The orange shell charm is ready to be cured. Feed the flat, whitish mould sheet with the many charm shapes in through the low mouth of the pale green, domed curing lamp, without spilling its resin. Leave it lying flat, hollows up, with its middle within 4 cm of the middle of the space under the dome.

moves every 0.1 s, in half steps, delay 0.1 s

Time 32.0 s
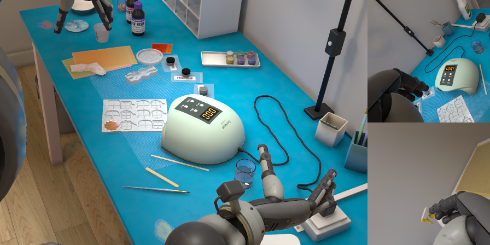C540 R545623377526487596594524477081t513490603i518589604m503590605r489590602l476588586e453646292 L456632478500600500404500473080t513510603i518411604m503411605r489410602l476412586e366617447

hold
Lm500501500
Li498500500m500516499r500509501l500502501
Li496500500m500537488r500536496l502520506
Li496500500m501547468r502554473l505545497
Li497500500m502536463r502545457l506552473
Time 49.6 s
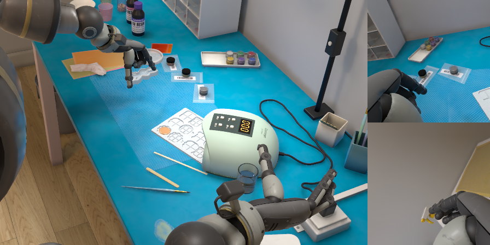C540 R545623377526488596595524477081t513490603i518589604m503590605r489590602l476588586e453646292 L483684512533592477446498416056t513508604i513414605m505464563r492466555l482467550e389615472

L513500471467478494500t500488500i500510500
L517504464459472492500t500496500i500506499
L519506460453468491500t500496500
L521506459453466491500t500497500i500498499
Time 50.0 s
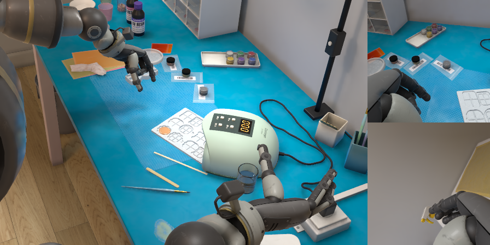C540 R545623377526488596595524477081t513490603i518589604m503590605r489590602l476588586e453646292 L486684506541583463459480411038t513495605i513426606m505464563r492466555l482467550e390619469

L522508462452466493500i500502500
L524508463450466492500t500496500i500504500
L524510463452466493500t501484499i501518499m500500498r500500498l500500499
L526512464453466491500t500499500i500500499m500499500r500500501l500500501
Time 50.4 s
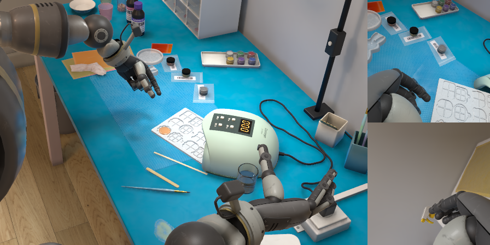C540 R545623377526488596594524477081t513490603i518589604m503590605r489590602l476588586e453646292 L492685496560560447482445418032t513491605i513429606m505464563r492466555l482467550e393626464

L527512465453466491500i500497500r500500501l500500501
L527514465452466493500t499508500m500500501r500500501l500500501
L530516464452466493500
L534516466451466490500
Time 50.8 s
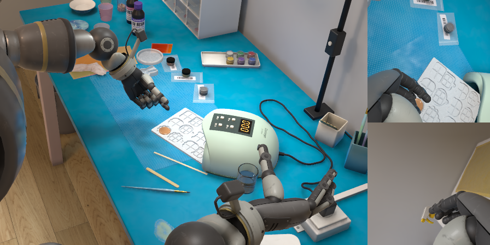C540 R545623377526488596594524477081t513490603i518589604m503590605r489590602l476588586e453646292 L499687488577536447497420440032t513491605i513429606m505463563r492466556l482467551e398633457

L535516468453466491500
L535516471453466491500
L537514472453466491500
L537512476458470494500
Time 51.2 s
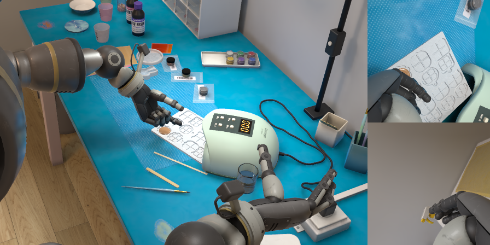C540 R545623377526488596594524477081t513490603i518589604m503590605r489590602l476588586e453646292 L507690481591513461502404473033t513492604i513429606m505464563r492466556l482467551e404640449

L534512482464476495500
L530510486473482495500
L523506490481486497500
L513502496
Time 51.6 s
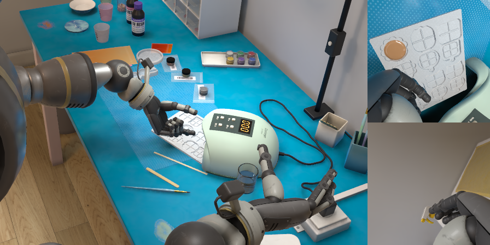C540 R545623377526488596594524477081t513490603i518589604m503590605r489590602l476588586e453646292 L515692478597501475500400498033t513492604i513429606m505464563r492466556l482467551e411644442

L504500500498498499500
hold
hold
L507500499t500496500i500502500
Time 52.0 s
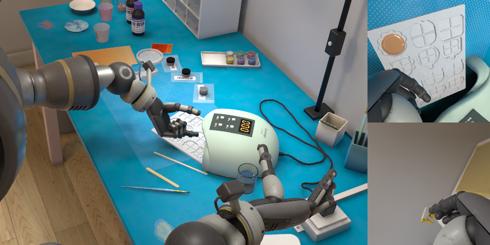C540 R545623377526487596594524477081t513490603i518589604m503590605r489590602l476588586e453646292 L516692478597500477500400500033t513492604i513429606m505464563r492466556l482467551e413645441

L515500497t500494500i500504500
L518502496
L518502496t500495500i500504500
L518500496t500496500i500505500
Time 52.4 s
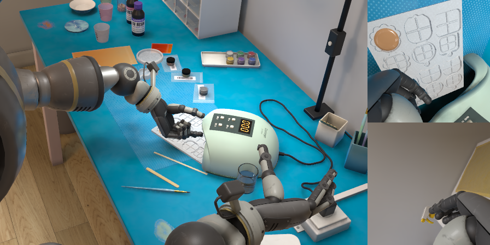C540 R545623377526488596594524477081t513490603i518589604m503590605r489590602l476588586e453646292 L519692477597500477500400500026t513487604i513433606m505464563r492466556l482467551e415645441

L515500497i500505500
L510500498t500497500i500506500
L507500499t500496500i500506500
Lt500496500i500506500
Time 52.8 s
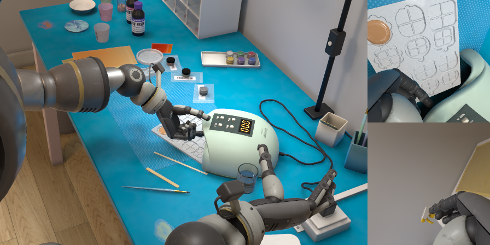C540 R545623377526488596594524477081t513490603i518589604m503590605r489590602l476588586e453646292 L522692477597500477500400500019t513483604i513439606m505464563r492466556l482467551e418645442

Lt500496500i500506500
Lt500496500i500506500
Lt500496500i500506500
Lt500496500i500501499
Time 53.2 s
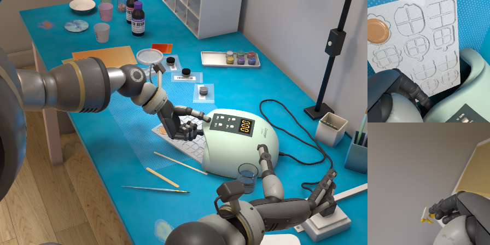C540 R545623377526488596594524477081t513490603i518589604m503590605r489590602l476588586e453646292 L522692476597500477500400500012t513479605i513444606m505464563r492466556l482467551e418645442

Lt500496500
Lt500496500
Lt500495500
Lt500495500i500499500
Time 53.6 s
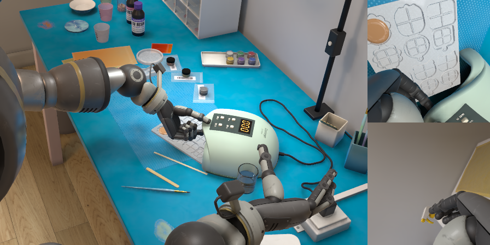C540 R545623377526487596595524477081t513490603i518589604m503590605r489590602l476588586e453646292 L522692476597500477500400500007t513474605i513444605m505464563r492466556l482467551e418645442

Lt500499500i500501500
Lt501492497i501508498m500500499r500500499l500500499
L496500503t501485494i502516495m500500497r500500497l501500498
L495500506t502480492i503519493
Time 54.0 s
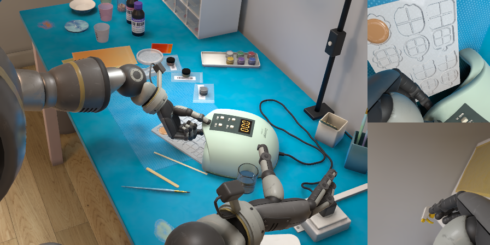C540 R545623377526487596595524477081t513490603i518589604m503590605r489590602l476588586e453646292 L522692476597500477500400500005t513473605i513445605m505464562r492466556l482467550e418645442

Lm500500497l501500498
Li503519493m500500497r500500498l501500498
L499498502r500500498
Lm500500497r500500498l500500498
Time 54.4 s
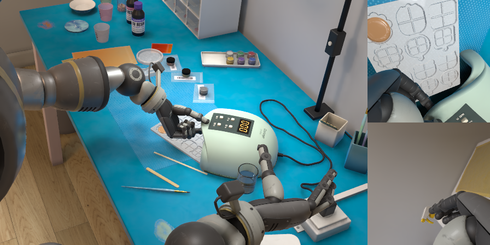C540 R545623377526487596594524477081t513490603i518589604m503590605r489590602l476588586e453646292 L521692477597500477500400500003t513471604i514446605m505463558r492466552l483467547e418645442

Lr500500498l500500498
hold
Li502520492m500500498r500500498l500500498
hold
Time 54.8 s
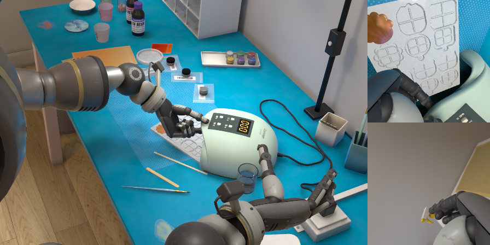C540 R545623377526487596595524477081t513490603i518589604m503590605r489590602l476588586e453646292 L521692477597500477500400500003t513471604i514446605m505463556r492466550l482467545e417645442

hold
L500500500i503519493m500499498r500499498l500499499
hold
hold
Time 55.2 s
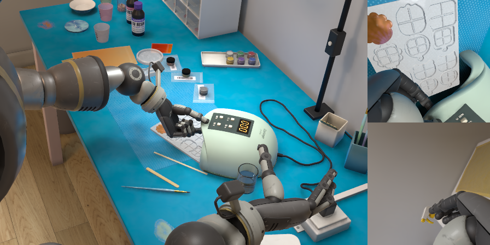C540 R545623377526487596595524477081t513490603i518589604m503590605r489590602l476588586e453646292 L521692477597500477500400500004t513471604i514446605m505463553r492466548l482466544e417645442

L495498504500502500500
L490498511500504500500
L485498517500508500500r499499499l500499499
L483498520500512500500
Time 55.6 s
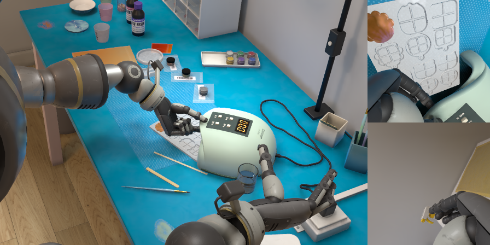C540 R545623377526487596594524477081t513490603i518589604m503590605r489590602l476588586e453646292 L520692478597501475501400500003t514470604i515446605m505462553r492466548l482466543e417644443

L479498523501512498500
L480498521499512497500
L476500524500512500500
L475500526500512500500
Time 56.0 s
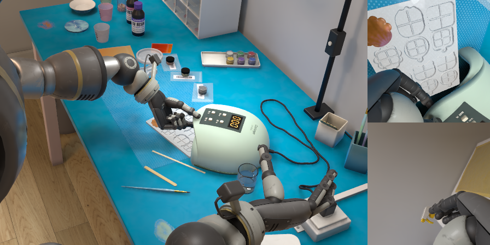C540 R545623377526487596594524477081t513490603i518589604m503590605r489590602l476588586e453646292 L516691482594500467500400500003t513469604i515445606m505462553r491465547l482465543e417643447

L476500524500510500500
L476500524500510500500t503483493i501517493r500499500
L479500523500510500500
L483500520500508500500
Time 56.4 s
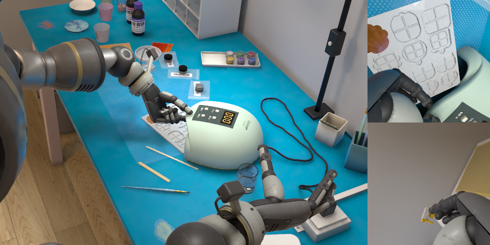C540 R545623377526487596594524477081t513490603i518589604m503590605r489590602l476588586e453646292 L512691485591500459500400500000t512467603i515449605m505462553r491465547l482465543e418640452

L487500511
hold
hold
hold
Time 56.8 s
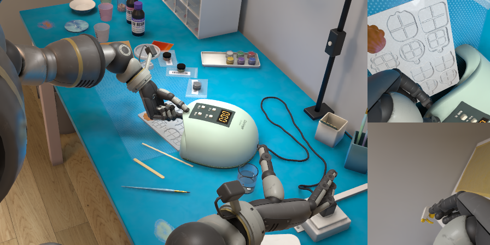C540 R545623377526488596594524477081t513490603i518589604m503590605r489590602l476588586e453646292 L510691488589500455500400500000t512467603i515449605m505462553r491464547l482465543e418639454

hold
hold
hold
hold
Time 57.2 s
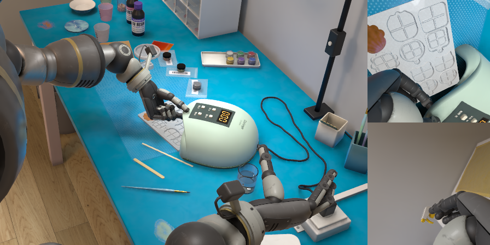C540 R545623377526487596594524477081t513490603i518589604m503590605r489590602l476588586e453646292 L510691488589500455500400500000t512467603i515449605m505462553r491464547l482465543e418639454

L500500500
L501498498
L501496498
L501494498
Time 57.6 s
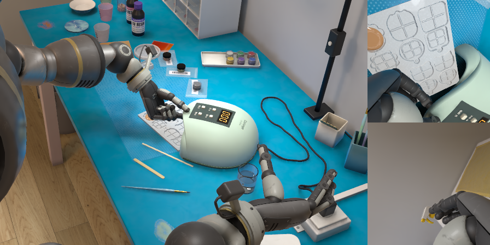C540 R545623377526488596594524477081t513490603i518589604m503590605r489590602l476588586e453646292 L510691487590500456500400500000t512467603i515449605m505462553r491464547l482465543e418639454

hold
hold
hold
hold
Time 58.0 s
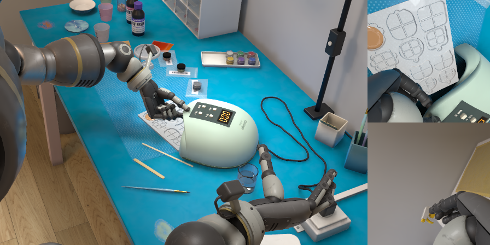C540 R545623377526488596594524477081t513490603i518589604m503590605r489590602l476588586e453646292 L511690487590500456500400500000t512467603i515449605m505462553r491464547l482465543e418639454

hold
hold
hold
L497498501
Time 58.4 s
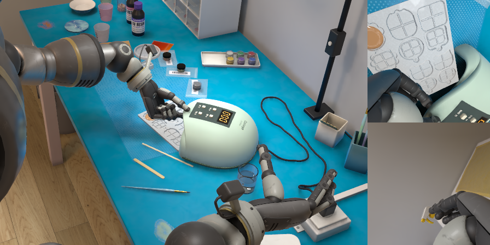C540 R545623377526488596594524477081t513490603i518589604m503590605r489590602l476588586e453646292 L511690487590500456500400500000t512467603i515449605m505462553r491464547l482465543e418639454

L496496503
L494498508500502500500
L490498511500504500500
hold
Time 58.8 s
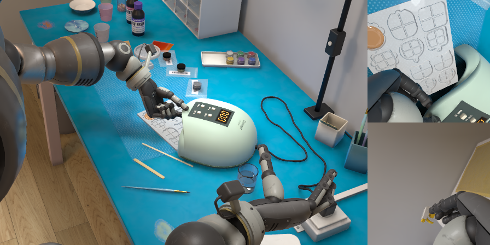C540 R545623377526488596594524477081t513490603i518589604m503590605r489590602l476588586e453646292 L510690488589500455500400500000t512467603i515449605m505462553r491464547l482465543e418639454

hold
hold
hold
hold
